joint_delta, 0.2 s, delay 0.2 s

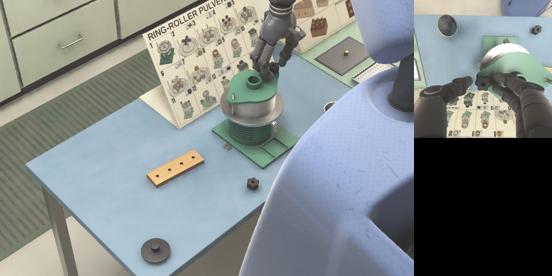R joints 99 55 -113 105 -74 1 43, 727 -399 214, 0 0 -100, -9 100 0, 42, tips 0 -33 177, 15 31 178, -15 32 178. Torso joints 823. Base. Camera -312 582 1360, 57 -41 -71, -58 -82 1

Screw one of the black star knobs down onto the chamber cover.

R526494463501520510068501t500500500i500500500m500500500 T498 B500500500
